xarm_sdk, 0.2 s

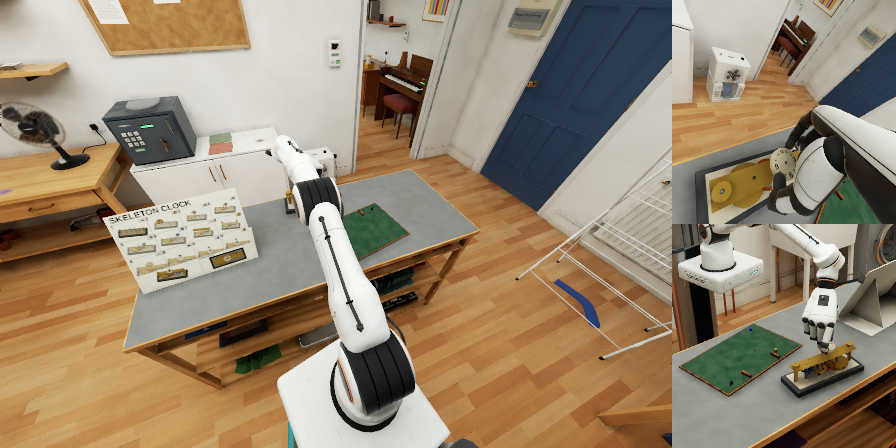R 867 -240 122, 3 0 -100, 44 -90 1, 31, tips 22 31 158, 23 102 158, 9 64 89, -14 61 79, -31 60 72. Camera 12 114 783, 60 -36 -72, -52 -86 0
arm.set_servo_cartesian([866.9, -240.3, 121.8, 179.1, -1.3, 26.2])
arm.set_gripper_position(191)
arm.move_thumb(22.5, 31.2, 157.6)
arm.move_index(23.0, 101.8, 157.9)
arm.move_middle(9.0, 64.4, 89.0)
arm.move_ring(-14.4, 60.7, 79.1)
arm.move_little(-31.3, 60.0, 72.4)

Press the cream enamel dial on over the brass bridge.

arm.set_servo_cartesian([865.9, -240.2, 115.6, 179.2, -1.2, 26.1])
arm.set_gripper_position(97)
arm.move_thumb(23.1, 43.2, 153.9)
arm.move_index(24.5, 91.4, 154.6)
arm.move_middle(9.0, 64.4, 88.9)
arm.move_ring(-15.0, 60.6, 79.1)
arm.move_little(-30.7, 60.0, 72.5)
